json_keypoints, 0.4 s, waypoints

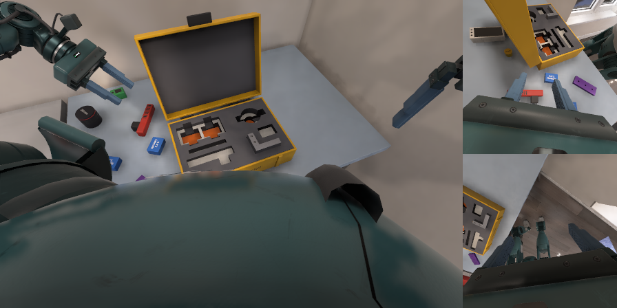R 374 -183 273, 0 0 -100, 0 -100 0, 110. L 338 442 149, 12 -74 -66, -99 -17 1, 52. Base. Head 24 59. Camera 91 28 496, 47 21 -86, 41 -91 0
{"right": {"points": [373.5, -183.2, 393.2, 373.7, -118.3, 273.1, 373.7, -248.3, 273.2]}, "left": {"points": [323.5, 531.0, 228.8, 302.8, 436.2, 149.5, 374.1, 448.5, 149.1]}, "base": [0.0, 0.0, 0.000], "head": [0.420, 1.029]}

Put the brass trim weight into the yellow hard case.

{"right": {"points": [373.7, -183.3, 393.2, 373.8, -118.3, 273.1, 373.7, -248.3, 273.2]}, "left": {"points": [450.5, 499.1, 211.8, 392.0, 424.6, 129.7, 461.8, 405.4, 129.3]}}
